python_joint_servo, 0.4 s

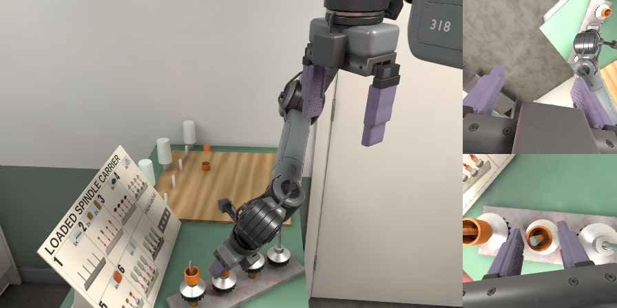R joints 13 23 -52 81 26 -89 -81, 425 -257 94, 12 -49 -86, -97 -23 0, 47. L joints 148 -1 -132 113 -30 39 -157, 392 -3 538, 0 0 -100, 0 -100 0, 94. Torso joints 741. Base. Camera 757 310 738, -47 -74 -47, -84 54 -1
right.servo_j([0.225, 0.398, -0.915, 1.416, 0.454, -1.554, -1.419])
right.gripper.move(0.047)
left.servo_j([2.579, -0.018, -2.308, 1.977, -0.519, 0.683, -2.732])
left.gripper.move(0.094)
torso.move(0.741)
base.move(0.000, 0.000, 0.000)

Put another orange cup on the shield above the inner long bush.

right.servo_j([0.259, 0.444, -0.971, 1.550, 0.464, -1.682, -1.392])
